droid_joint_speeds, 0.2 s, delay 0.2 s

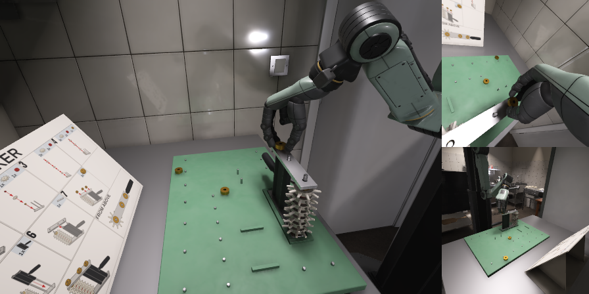R joints -18 0 128 -36 -108 50, 489 20 192, 0 -1 -100, 64 -77 0, 24, tips 20 34 149, 31 76 150, 8 78 150, -13 52 68. Torso joints 816. Base. Camera 631 481 422, 2 -89 -46, -100 0 -4

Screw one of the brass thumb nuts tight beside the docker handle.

[0.50, -0.20, 0.21, 1.00, 0.56, -1.36, 0.76, 0.000, 0.000, 0.000, 0.000, 0.005, 0.000, 0.000, 0.000, 0.000, 0.000, -0.005, 0.025, 0.000, 0.000, 0.000, 0.00]
